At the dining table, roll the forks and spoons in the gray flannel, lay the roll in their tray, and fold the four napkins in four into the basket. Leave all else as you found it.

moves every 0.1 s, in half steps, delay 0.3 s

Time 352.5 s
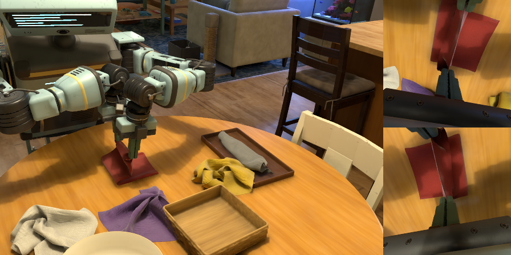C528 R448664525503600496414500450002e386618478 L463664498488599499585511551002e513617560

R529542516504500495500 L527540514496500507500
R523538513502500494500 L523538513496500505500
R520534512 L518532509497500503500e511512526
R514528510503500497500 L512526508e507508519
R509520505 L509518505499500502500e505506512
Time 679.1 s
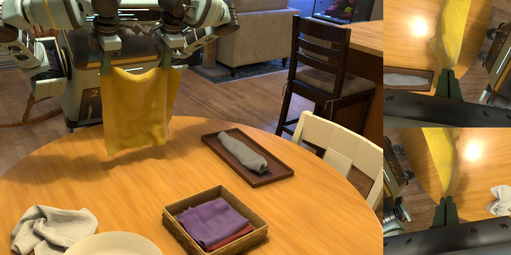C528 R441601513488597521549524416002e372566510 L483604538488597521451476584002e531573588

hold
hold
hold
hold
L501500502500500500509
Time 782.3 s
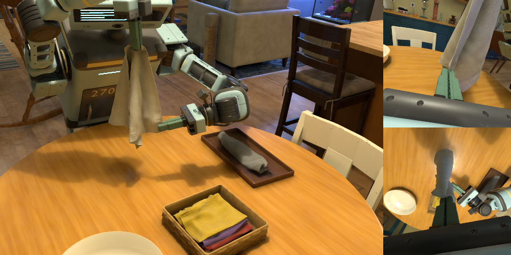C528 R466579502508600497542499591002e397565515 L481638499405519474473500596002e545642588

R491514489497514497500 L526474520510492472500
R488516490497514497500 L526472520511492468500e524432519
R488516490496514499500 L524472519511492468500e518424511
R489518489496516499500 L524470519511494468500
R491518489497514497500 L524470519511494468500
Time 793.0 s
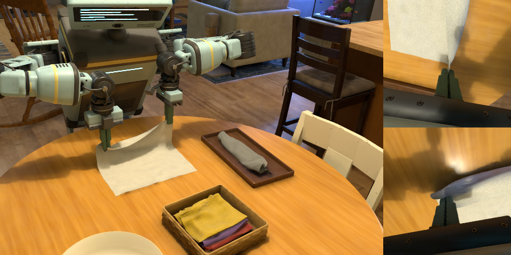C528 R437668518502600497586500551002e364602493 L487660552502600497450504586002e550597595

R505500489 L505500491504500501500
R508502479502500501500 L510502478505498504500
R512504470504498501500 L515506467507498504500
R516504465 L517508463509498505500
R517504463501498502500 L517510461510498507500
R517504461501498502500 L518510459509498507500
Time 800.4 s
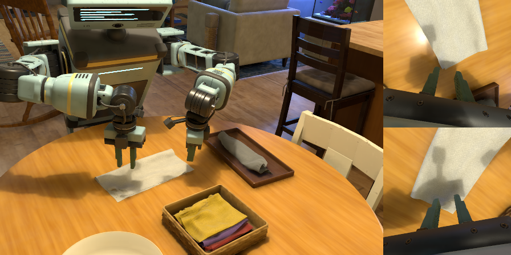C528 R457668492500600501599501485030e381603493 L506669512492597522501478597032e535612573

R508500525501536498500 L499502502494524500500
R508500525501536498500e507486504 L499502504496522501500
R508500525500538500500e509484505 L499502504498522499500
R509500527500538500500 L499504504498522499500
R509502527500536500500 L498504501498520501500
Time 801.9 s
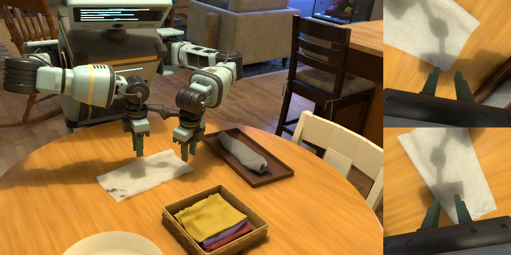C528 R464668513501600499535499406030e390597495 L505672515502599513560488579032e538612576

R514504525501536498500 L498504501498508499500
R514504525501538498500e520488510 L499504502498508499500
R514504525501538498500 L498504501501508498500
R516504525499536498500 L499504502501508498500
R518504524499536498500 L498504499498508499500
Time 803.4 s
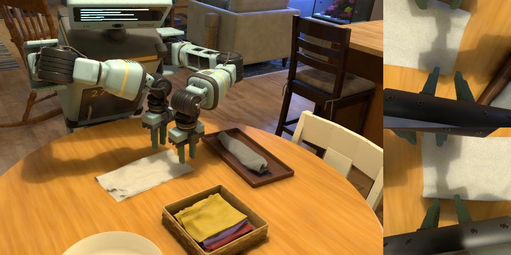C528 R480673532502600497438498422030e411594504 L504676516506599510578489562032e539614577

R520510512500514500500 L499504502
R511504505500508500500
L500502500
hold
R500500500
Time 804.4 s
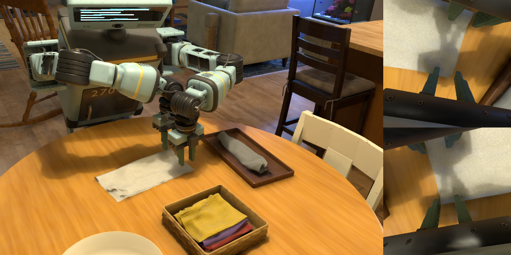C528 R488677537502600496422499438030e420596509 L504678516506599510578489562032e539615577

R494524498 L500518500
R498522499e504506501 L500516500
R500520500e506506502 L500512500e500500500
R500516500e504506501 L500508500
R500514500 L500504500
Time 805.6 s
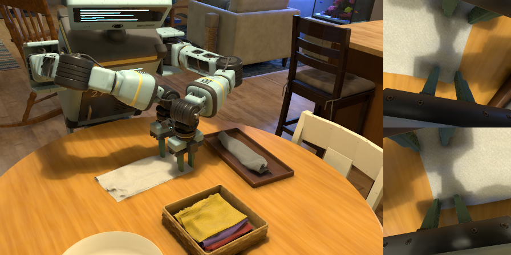C528 R486684537502600497422500438030e420600508 L504684516506599510578489562032e539618576

L493504494
L493504494
L493504496
L495504496
L497504497
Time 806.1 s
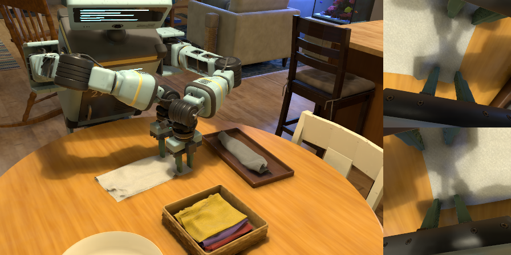C528 R486684537502600497422500438030e420600508 L502684515506599510578489562032e538618575

hold
hold
hold
L500504500499500502500
L500506500497500503500
L500508500496500507500
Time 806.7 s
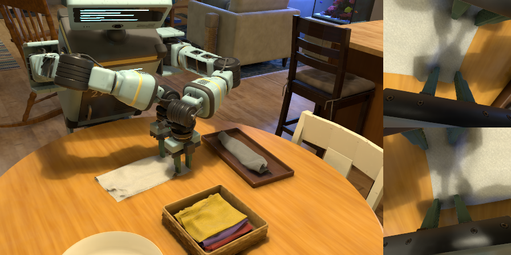C528 R486684537502600497422500438030e420600508 L501684514506599510578489562032e537618574

L500508500495500509500
L502508501495500509500
L502508501495500509500
L500508500498500508500
L500508500498500506500
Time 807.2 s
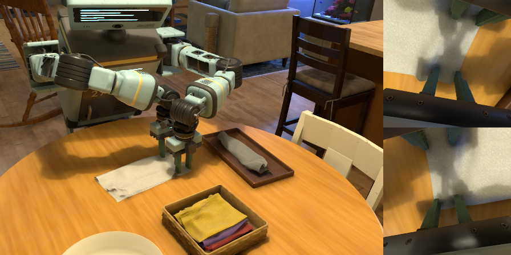C528 R486684537502600497422500438030e420600508 L501684514501600506578496562032e539619576

L500508500498500506500
L502510501
L502510501499500502500
hold
hold
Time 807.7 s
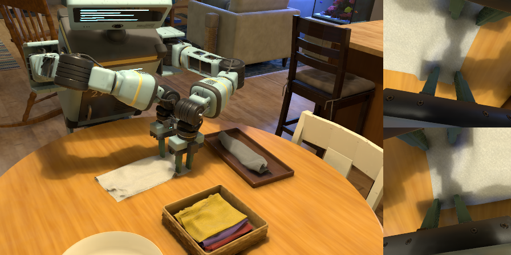C528 R486684537502600497422500438030e420600508 L501684514495600503578502562032e541620579

R499510498499500502493 L499510498501500502493
R495510496 L495510495
R493510494499500502493 L491510493499500502493
R491510493 L491510493500500500493
R491510493499500502493 L491510493
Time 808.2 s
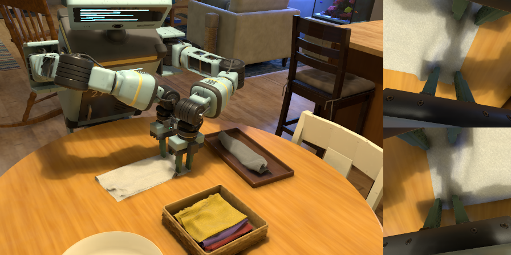C528 R486684537502600497422500438023e420600508 L501684514495600503578503562031e542621579

R490510493 L491510493499500502493e493498494
R491510493499500502497 L491510493
R491510493 L493510494500500500496
R493510496499500502497 L495510495502500501500
L499510498502500501497
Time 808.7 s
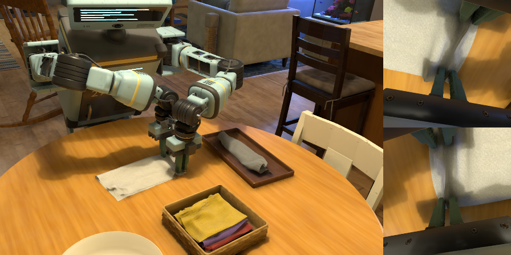C528 R485684535502600497421500438005e418599507 L499684512494600502578503562012e540620577

hold
L501510498500500500497
hold
R497510497499500502504
L501510498500500500504
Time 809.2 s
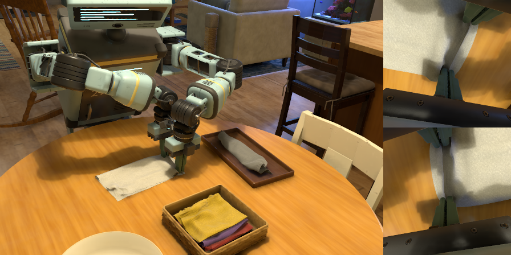C528 R484684535502600497421500438002e418599507 L498684512494600503578503562002e539620577

hold
R496510499
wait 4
R496502499 L502500501
R498494499 L504492501502500499500
R500480500 L503480503503500497500
R499470502501498498500 L503468503502500494500
R499468502503498497500 L505466505502500494500
R500468500503500497500 L505468505504500495500
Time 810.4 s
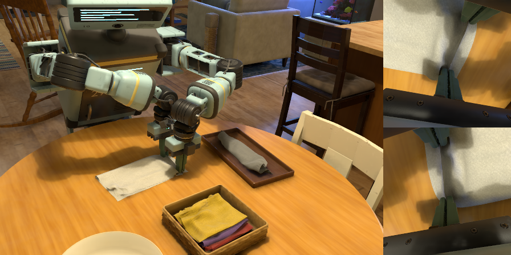C528 R484684535502600496421499438002e418599507 L498684512495600503578502562002e539620577

R500472500503500497500 L505472504504500495500
R500476500503500497500 L503476503504502495500
R500482500503500497500 L501482502
R500486500e492488500 L502488501503500497500
R500494500501500498500 L502494501
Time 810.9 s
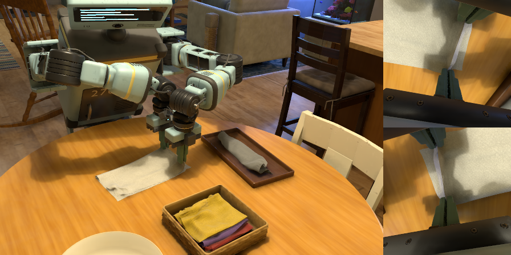C528 R484675535504600498422503438002e415595506 L500675513500600506578496562002e538615576

L502498501
hold
hold
hold
R500508500 L498504499
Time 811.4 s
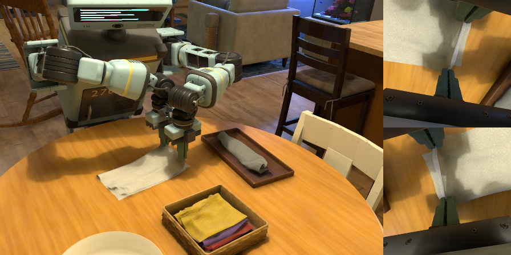C528 R484673535506600499422505438002e413594505 L500673513502600508578494562002e538613576

R500516500499500502500 L497508497501500498500
R502524501499500504500 L495512495501500496500
R502528501497500503500 L493516494501500496500
R502530501497500503500 L491520495501500496500e488500490
R502530501497500503500 L493520496503500497500
R502526501 L493518494
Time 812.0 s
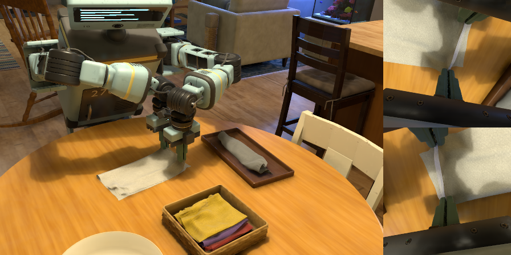C528 R484676535505600499422503438002e414595506 L499674512503600508578492562002e537614575

R500520500499500502500 L495520495501500498500
R500514500 L497516495
R500510500 L497510497
R502506501
L500502500
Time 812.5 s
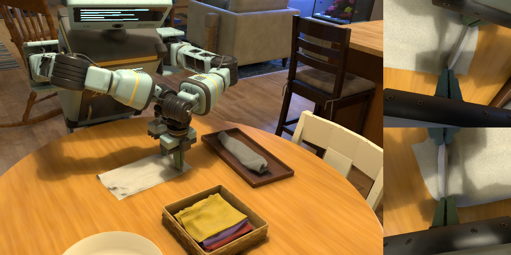C528 R485683535502600497422500438002e417599506 L498680511506599510578490562002e534615572

hold
hold
L503500503
L507500506499500502500
L510502509498498506500
L511504513500496508500
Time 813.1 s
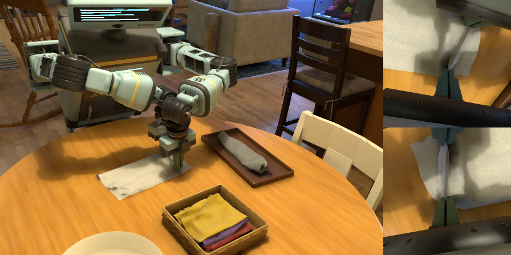C528 R485684535502600497422500438002e418600507 L497681511506599509578490562002e533616572

L511506513498496508500
L511508511498498508500
L507510510498498508500
L504512507498498506500
L503510505497498503500
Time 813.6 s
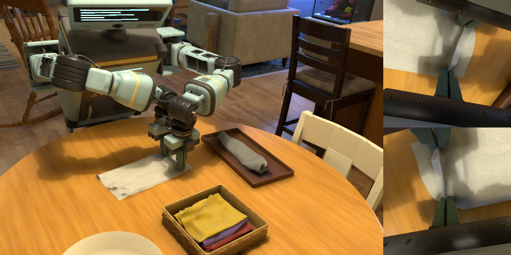C528 R485684535502600497422500438002e418600507 L499681513502600509577493563002e538617575

L501506502
L501504502
L500502500
hold
hold
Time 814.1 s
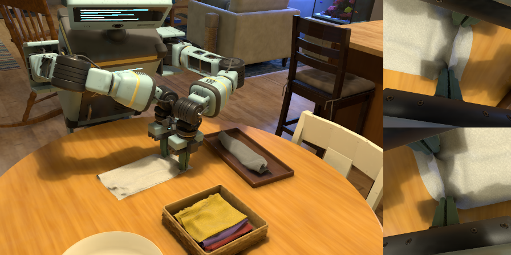C528 R485684535502600497422500438002e418600506 L501684516496600506576499565002e541619579

L500500500500500500532
hold
hold
hold
hold
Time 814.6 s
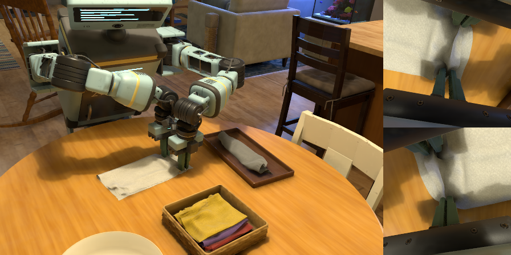C528 R485684535502600497422500438002e418600507 L501684516497600506576499565016e541619579

hold
L498502499500502500500
L497502497
L497506497499502502500
L499508498
L500508500
L500510500
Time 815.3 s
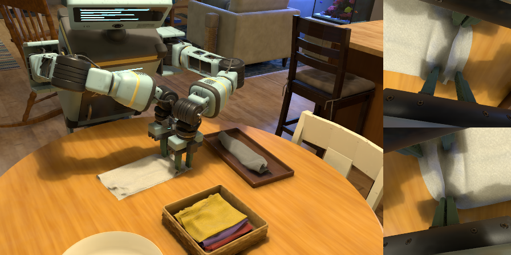C528 R485684535502600497422500438002e418600507 L501684515497600506577499564034e541620578

hold
hold
L498510499502500499493
L495510496
L493510496502500499493
L495510496500500500493
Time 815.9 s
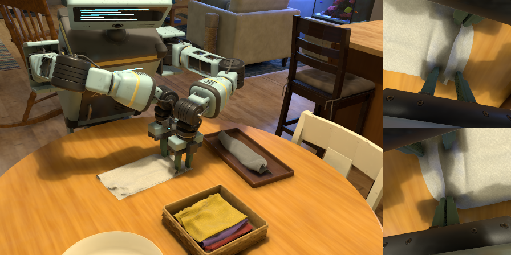C528 R485684535502600497422500438002e418600507 L501684515496600505577500564034e541620579

L495510496
L497510497502500501493
L495510496
L494510498502500499496
L496510499
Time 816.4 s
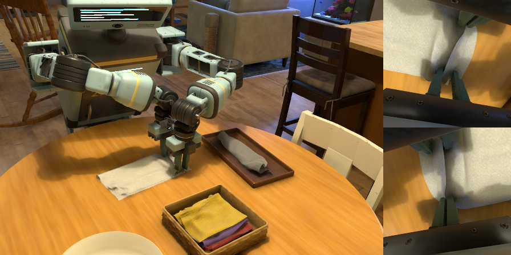C528 R485684535502600497422500438002e418600507 L499684514496600505577500564013e540620577

L498510499502500501497
hold
L499510502
hold
L499510502500500500497
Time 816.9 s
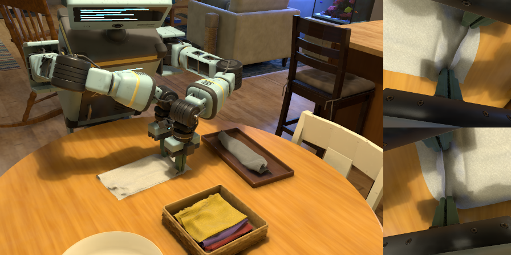C528 R485684535502600497422500438002e418600507 L498684513496600506577499564002e539620576

hold
hold
L499510502502500501504
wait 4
L499506502
L501502502
L503500505
L505498505e503490503
L507498504
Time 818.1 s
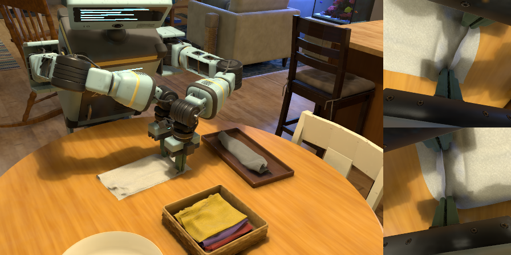C528 R485684535502600497422500438002e418600507 L498684513496600505577500564002e539620576

L505498504
L503500503
hold
hold
hold
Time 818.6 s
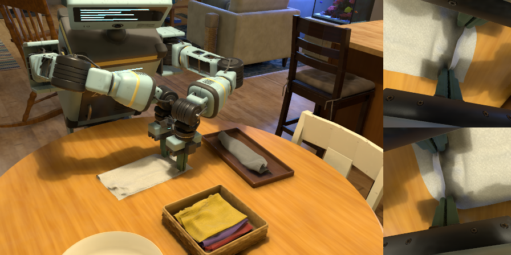C528 R485684535502600497422500438002e418600507 L499684514496600506577499564002e540619577

L500500500500500500538
hold
hold
hold
hold
hold
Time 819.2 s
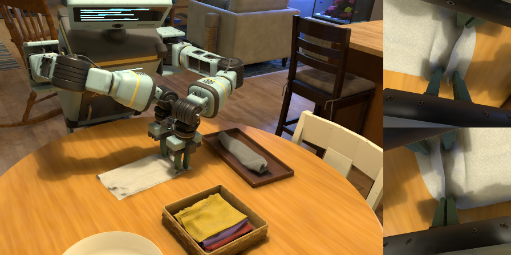C528 R485684535502600497422500438002e418600507 L500684514496600506577499564031e540619577

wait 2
L502502501499500502500
L504504501
L503506503499500502500
L499508502
L500510500499500502500
hold
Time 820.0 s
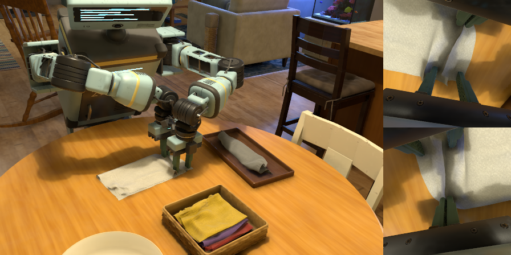C528 R485684535502600497422500438002e418600507 L500684514495600506577500564040e540619578

R500502500
hold
hold
hold
L498512499500500500493
L498512499499500502500
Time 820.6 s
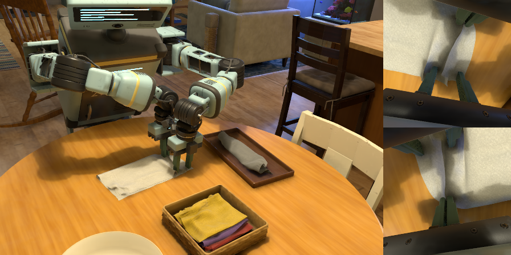C528 R485684535502600497422500438002e418600507 L500684515494600505577501564040e541620578

L498510499499500502493
L498510499
L496510499499502502497
hold
hold
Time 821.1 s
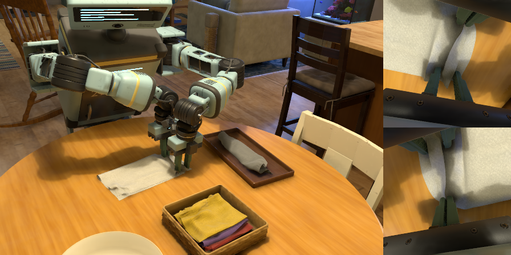C528 R485684535502600497422500438002e418600507 L500684514494600504577502564027e541620578

L498510499501500502493
hold
L498510499500500500493
hold
L498510499499500502496
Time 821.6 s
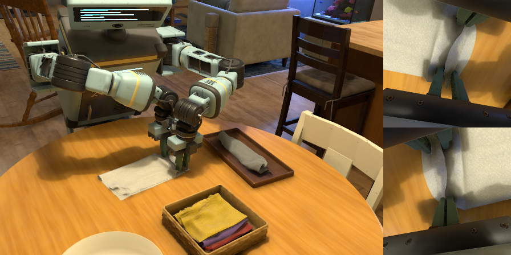C528 R485684535502600497422500438002e418600507 L500684514494600504577502564017e541620578

hold
L499512502502500501497
hold
hold
hold
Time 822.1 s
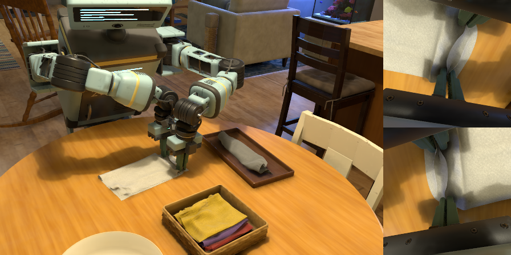C528 R485684535502600497422500438002e418600507 L499684514493600503577503563003e541620578

L502510501502500501497
hold
hold
R500492500498502499500 L502500501501502498504
R498482499498504499500 L502486501501504496500
R498472499499504498500e493472504 L502470501501506496500
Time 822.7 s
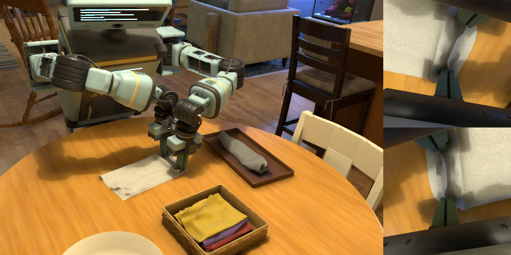C528 R485684535502600497422500438002e418600507 L499684514493600504577503563003e541620578

R496468499499504498500e493472504 L500458500501506496500
R496462499498500499500 L498454499
R494460500500496500500 L498454501501498498500
R494458498500494500500 L498456501500494500500
R492458498500494500500 L498456501500494500500
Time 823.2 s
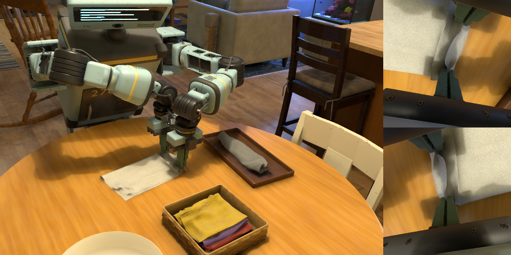C528 R484679535504600495420500440002e417595507 L499679514495600505580501561003e540617578

R492462498 L498464501500494500500
R492468498500496500500 L498470501
R494476498 L498478501500498500500e498484499
R496482499e495486503 L498484501502498501500e501484498
R498492499500498500500
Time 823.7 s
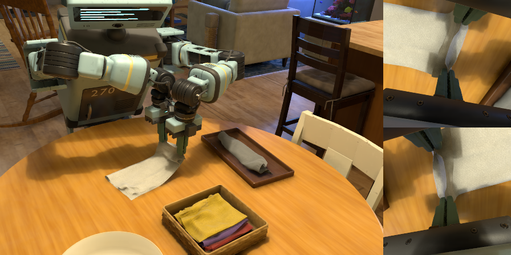C528 R482668534504600495422500437002e412590507 L499667514496600504577500564003e540612578

hold
L500504500500500500500
hold
hold
R497482497500496500500 L500482500500496500500
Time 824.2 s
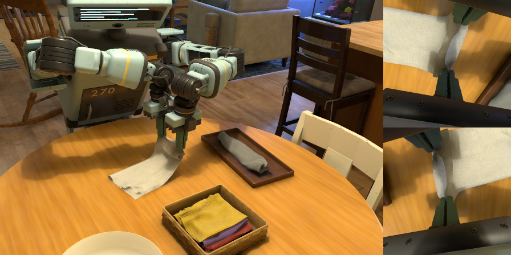C528 R482664534504600495424500435002e411588507 L498664514496600505576500565003e540609578

R493464496500490500500 L500464500500490500500
R490448493500486500500 L498448499500486500500
R488442490499484502500 L498444499500484500500
R487438486500482500500 L498440501500482500500
R487438486500480500500e473476501 L498438499500480500500e493462504
